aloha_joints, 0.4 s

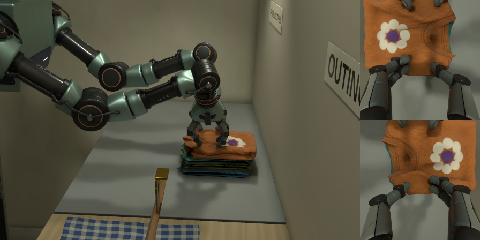R joints 48 -10 64 14 -104 11, 648 -69 112, 8 36 -93, 100 0 9, 39, tips 0 -29 145, 12 28 147, -12 28 147. L joints 48 -11 63 13 -104 10, 650 64 112, 8 -36 -93, -100 1 -9, 40, tips 0 29 146, 12 -28 146, -12 -28 147. Torso joints 681. Base. Camera 611 -1377 628, -4 94 -33, 100 4 2
[0.841, -0.186, 1.107, 0.231, -1.812, 0.175, 0.32, 0.000, 0.029, 0.146, 0.012, -0.028, 0.146, -0.012, -0.028, 0.147, 0.831, -0.177, 1.126, 0.242, -1.820, 0.186, 0.31, 0.000, -0.029, 0.145, 0.012, 0.028, 0.147, -0.012, 0.028, 0.147, 0.681, 0.000, 0.000, 0.000]

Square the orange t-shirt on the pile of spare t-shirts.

[0.829, -0.184, 1.086, 0.230, -1.780, 0.164, 0.31, 0.000, 0.029, 0.146, 0.012, -0.028, 0.146, -0.012, -0.029, 0.147, 0.816, -0.176, 1.104, 0.238, -1.785, 0.175, 0.31, 0.000, -0.029, 0.145, 0.012, 0.028, 0.147, -0.012, 0.027, 0.147, 0.681, 0.000, 0.000, 0.000]
